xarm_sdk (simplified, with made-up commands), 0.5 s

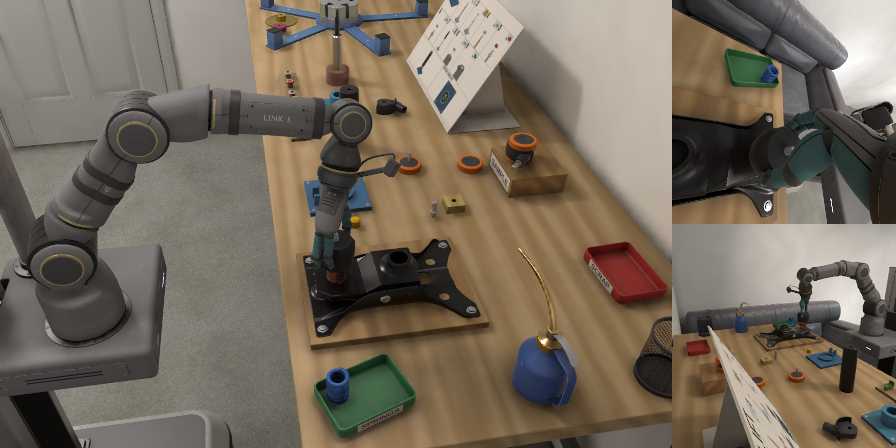R 506 -46 122, 13 16 -98, -60 -77 -21, 57, tips 13 5 104, 20 74 105, 5 75 105. Base. Camera 392 -816 817, 11 76 -64, 99 -15 -1
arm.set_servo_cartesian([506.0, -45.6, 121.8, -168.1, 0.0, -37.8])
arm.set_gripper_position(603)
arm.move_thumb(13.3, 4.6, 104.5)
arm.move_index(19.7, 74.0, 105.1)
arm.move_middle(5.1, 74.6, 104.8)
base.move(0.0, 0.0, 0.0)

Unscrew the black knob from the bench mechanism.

arm.set_servo_cartesian([506.5, -45.3, 122.8, -167.7, 0.0, 35.5])
arm.set_gripper_position(437)
arm.move_thumb(13.1, 21.7, 103.5)
arm.move_index(19.7, 64.0, 105.1)
arm.move_middle(5.1, 64.6, 103.8)
base.move(-0.1, -0.1, 0.0)
